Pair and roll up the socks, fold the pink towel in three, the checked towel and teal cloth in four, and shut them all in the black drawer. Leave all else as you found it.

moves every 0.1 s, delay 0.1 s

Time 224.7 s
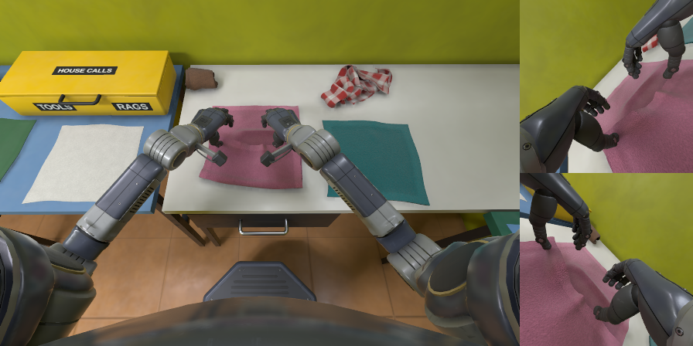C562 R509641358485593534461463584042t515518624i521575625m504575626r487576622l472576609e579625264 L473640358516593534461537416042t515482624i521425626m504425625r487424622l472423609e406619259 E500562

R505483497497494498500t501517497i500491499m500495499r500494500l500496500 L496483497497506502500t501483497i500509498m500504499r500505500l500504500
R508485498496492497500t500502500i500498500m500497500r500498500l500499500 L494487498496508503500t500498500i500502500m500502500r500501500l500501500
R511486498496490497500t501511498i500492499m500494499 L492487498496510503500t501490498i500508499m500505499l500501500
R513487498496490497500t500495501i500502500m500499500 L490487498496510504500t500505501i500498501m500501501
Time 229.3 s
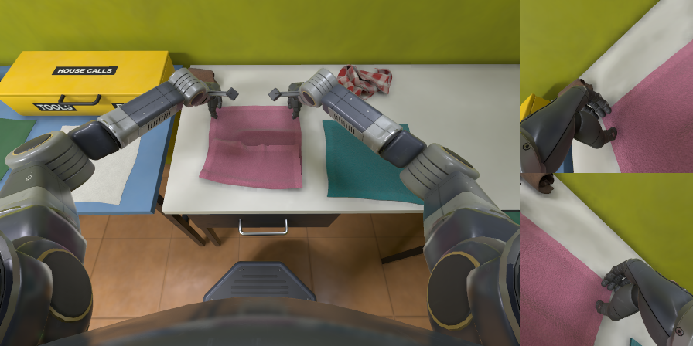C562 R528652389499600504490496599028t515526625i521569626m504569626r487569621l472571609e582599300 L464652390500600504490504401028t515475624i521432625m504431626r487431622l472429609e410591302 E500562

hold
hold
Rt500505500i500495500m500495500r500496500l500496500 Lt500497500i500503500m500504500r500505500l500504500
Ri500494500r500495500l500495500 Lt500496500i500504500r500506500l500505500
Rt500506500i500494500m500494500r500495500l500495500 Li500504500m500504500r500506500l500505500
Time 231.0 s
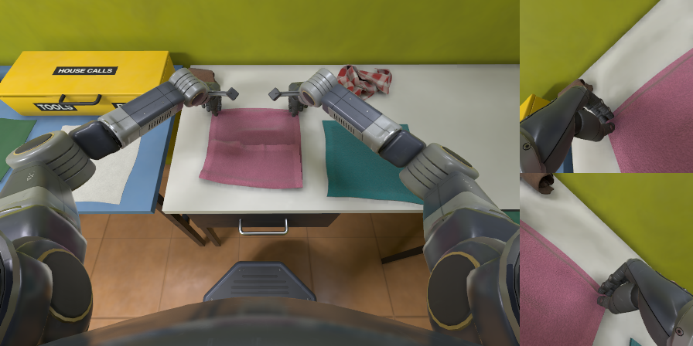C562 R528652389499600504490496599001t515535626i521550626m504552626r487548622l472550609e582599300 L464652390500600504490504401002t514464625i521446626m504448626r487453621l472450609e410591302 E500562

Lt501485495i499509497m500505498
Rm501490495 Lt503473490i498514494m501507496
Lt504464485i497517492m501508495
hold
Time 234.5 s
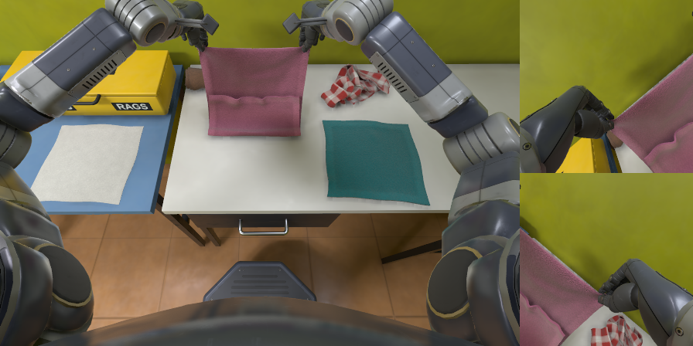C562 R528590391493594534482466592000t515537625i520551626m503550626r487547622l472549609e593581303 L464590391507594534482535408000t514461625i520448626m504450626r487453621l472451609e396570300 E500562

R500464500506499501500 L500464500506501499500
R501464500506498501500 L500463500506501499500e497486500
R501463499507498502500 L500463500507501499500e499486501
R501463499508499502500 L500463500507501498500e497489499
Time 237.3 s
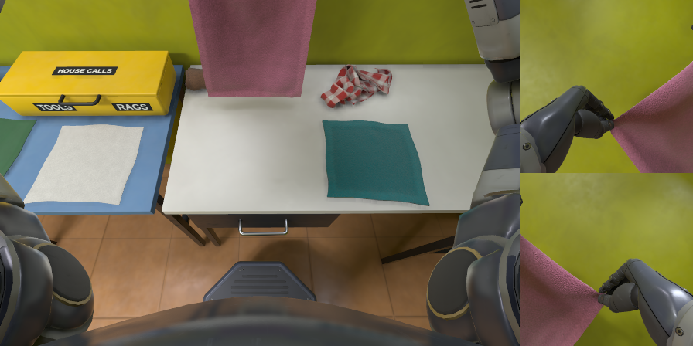C562 R528529394481570569482429568000t515537625i520551626m503550626r487547622l472549609e594561307 L464529394518571568482571432000t514461625i520448626m504449626r487453621l472451609e395552300 E500562

hold
hold
hold
hold
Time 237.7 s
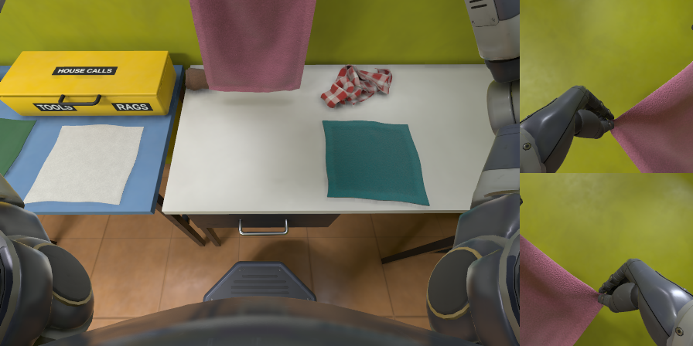C562 R528529394481570569482429568000t515537625i520551626m503550626r487547622l472549609e594561307 L464529394518571568482571432000t514461625i520448626m504449626r487453621l472451609e395552300 E500562

hold
hold
hold
hold
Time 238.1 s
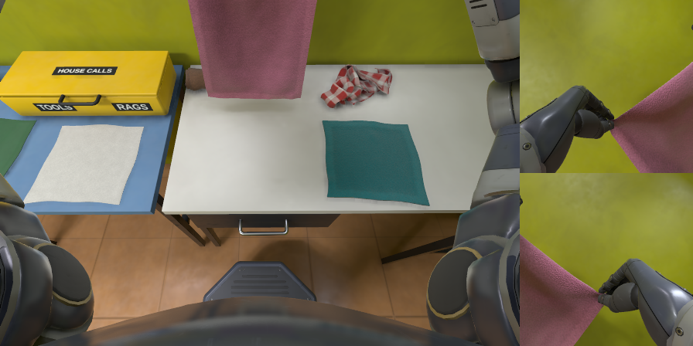C562 R528529394481570569482429568000t515537625i520551626m503550626r487547622l472549609e594561307 L464529394518571568482571432000t514461625i520448626m504449626r487453621l472451609e395552300 E500562

hold
hold
hold
hold
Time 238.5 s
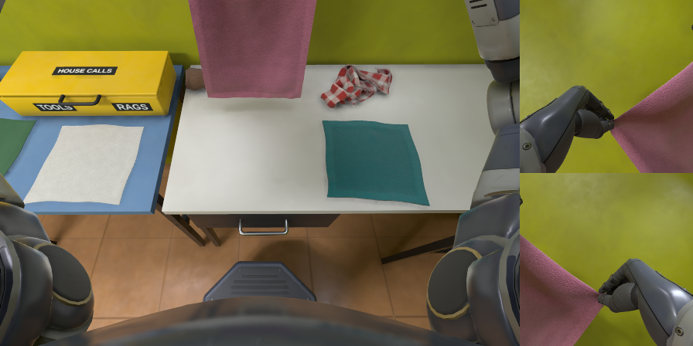C562 R528529394481570569482429568000t515537625i520551626m503550626r487547622l472549609e594561307 L464529394518571568482571432000t514461625i520448626m504449626r487453621l472451609e395552300 E500562

hold
hold
hold
hold
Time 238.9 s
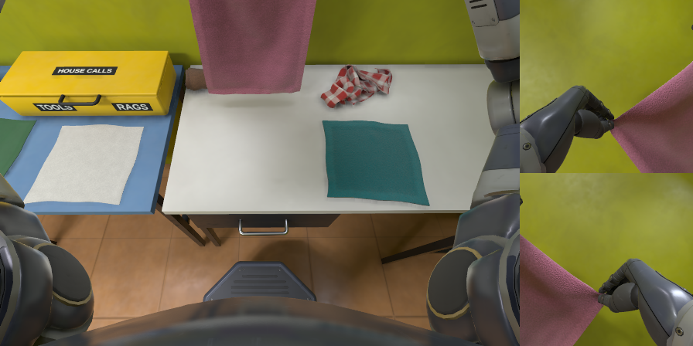C562 R528529394481570569482429568000t515537625i520551626m503550626r487547622l472549609e594561307 L464529394518571568482571432000t514461625i520448626m504449626r487453621l472451609e395552300 E500562

hold
hold
hold
hold
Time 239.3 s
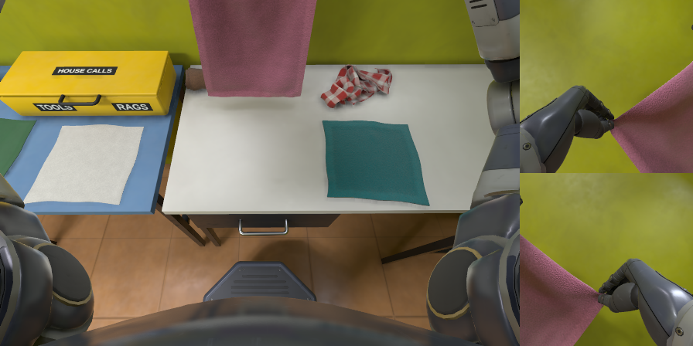C562 R528529394481570569482429568000t515537625i520551626m503550626r487547622l472549609e594561307 L464529394518571568482571432000t514461625i520448626m504449626r487453621l472451609e395552300 E500562

hold
hold
R500505503 L501504503
R500511507 L501510507
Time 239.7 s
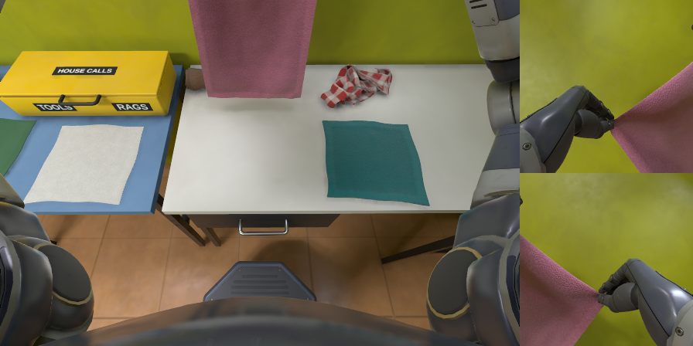C562 R528530395481570569482429568000t515537625i520551626m503550626r487547622l472549609e594562307 L464530395518571568482571432000t514461625i520448626m504449626r487453621l472451609e395552301 E500562

R500518509 L500518509e501511502
R500523509 L500524508e500514501
R500525502499500499500 L500526502499500500500e498514499
R500525495498500499500e503515496 L500525495498500501500
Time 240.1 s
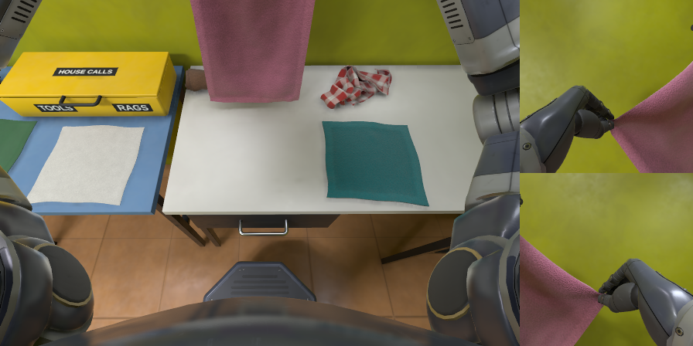C562 R528539398482571568482430569000t515537625i520551626m503550626r487547622l472549609e593567306 L464539398518571568482570431000t514461625i520448626m504449626r487453621l472451609e395557300 E500562

R501524488497500499500e506513493 L500523488497500501500
R501522483496500499500e507512492 L500522483497500501500
R500520480496499499500e507512492 L500520480497501501500
R500518479497499499500e508511491 L500517479496502501500
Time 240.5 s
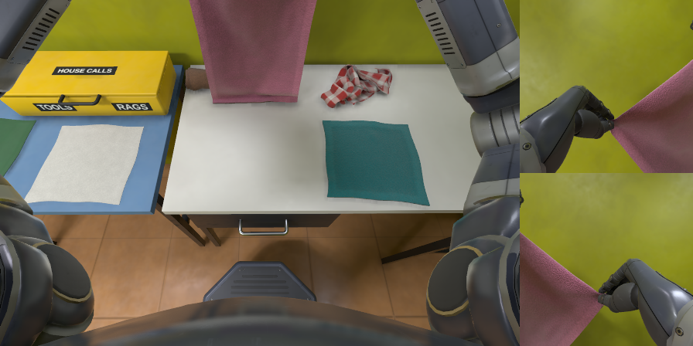C562 R528550392482575564480433572000t515537625i520551626m503550626r487547622l472549609e596573303 L464549392517574565480567428000t514461625i520448626m504449626r487453621l472451609e392562297 E500562

R500515477497499499500 L500515477496502501500
R500513475496498499500 L501513475497501501500
R500512473496498499500 L501513473497501501500
R501512472497498499500 L500512472496502501500
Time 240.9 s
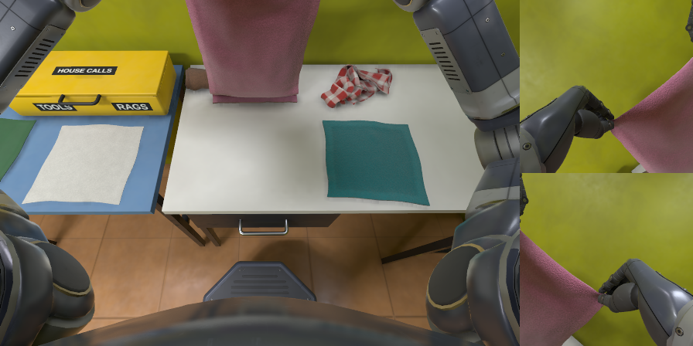C562 R528556382482578560478437575000t515537625i520551626m503550626r487547622l472549609e600577299 L464556382518578560478563426000t514461625i520448626m504449626r487453621l472451609e388566292 E500562

R500512472497498499500 L500512472496502501500
R500513473496498499500e508506490 L500513473497502501500
R500514475496498499500e508504490 L501514475496502501500
R501515476496498498500 L501515476496502502500
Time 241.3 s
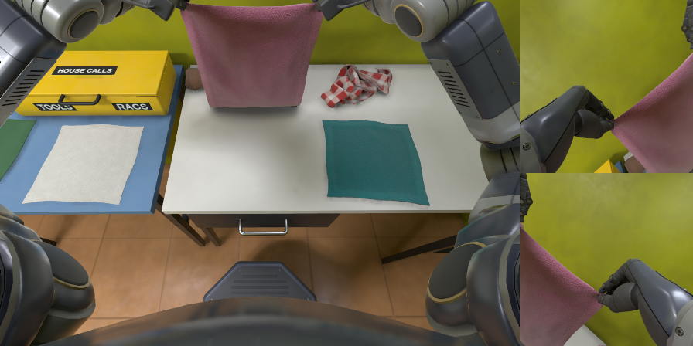C562 R528561371482581556475441577000t515537625i520551626m503550625r487547622l472549609e603580295 L464561371518580556475559423000t514461625i520448626m504450626r487453621l472451609e385568288 E500562

R501516477496498498500 L500516477496502502500e492502487
R500517477496497498500 L500517477495503502500
R500518477495498498500 L500517477495503502500
R500518478495498498500 L501518478496502502500
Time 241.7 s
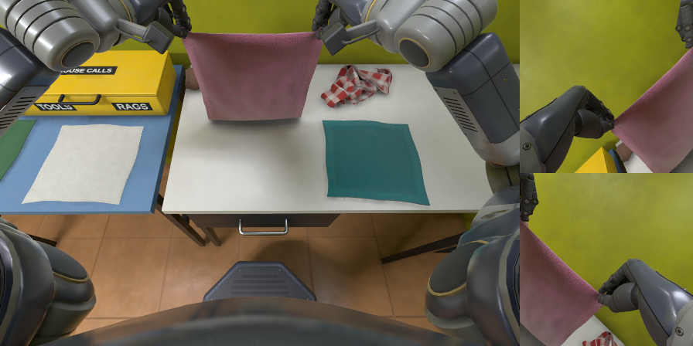C562 R528569361482584551471446579000t515537625i520551626m503549625r487547622l472549609e605584291 L464569361518585550471553421000t514461625i520448626m504450626r487453621l472451609e382570282 E500562

R500519479495497499500 L501519479496502501500
R500519479496497499500e505509486 L500519479495502502500
R500519478496498498500 L500519478495503502500
R500519478496498498500 L501519478496503502500
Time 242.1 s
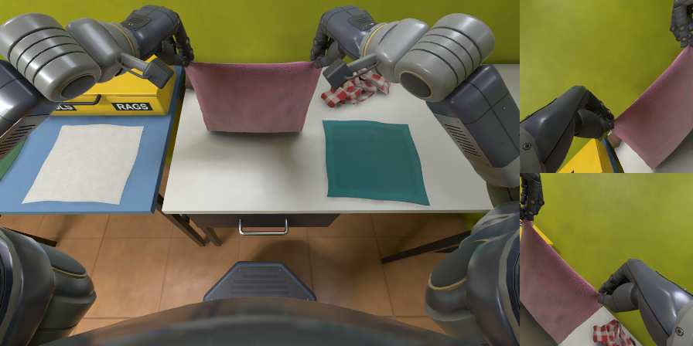C562 R528578352482588544467452581000t515537625i520551626m503549625r487547622l472549609e607588285 L464578352517588544467547418000t514461625i520448626m504450626r487453621l472451609e380574277 E500562

R500519478495498498500 L501519478496502502500e495505487
R500518478495498498500 L500518478495502502500
R500517478495497498500 L500517478495502502500
R500517478496497498500 L501517477495503501500
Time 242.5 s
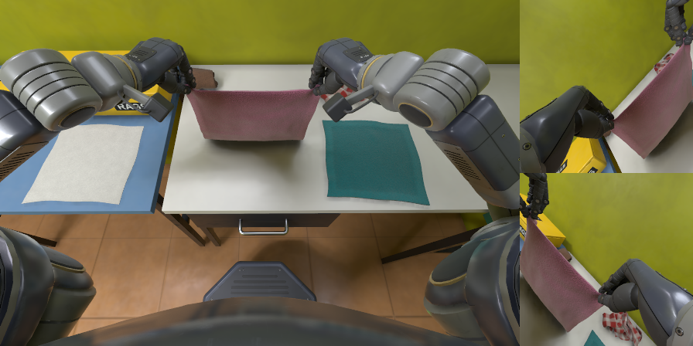C562 R528587341484592537463460584000t515537625i520551626m503549625r487547622l472549609e609593278 L464587342516592537463540416000t514461625i520448626m504450626r487453621l472451609e378577269 E500562

R500516477496498498500e504506486 L501516477496503501500
R500514476495498498500 L500514477496502502500
R500513475494497497500 L500513476494502503500
R500513475493497496500 L501513475492503504500e495491494
